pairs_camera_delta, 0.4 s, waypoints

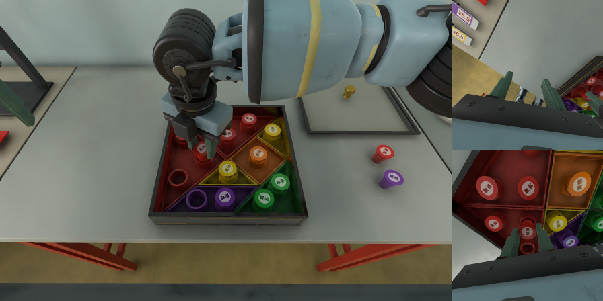R -49 -6 437, -1 57 82, 87 41 -28, 34. L -341 -40 323, 1 58 82, 91 -34 23, 60. Base. Head 0 55. Camera 419, 0 -58 -82

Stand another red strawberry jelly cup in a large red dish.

R: position x=+0 y=+10 z=+14 grip=-3 | head pan=-0.1 tilt=-0.1
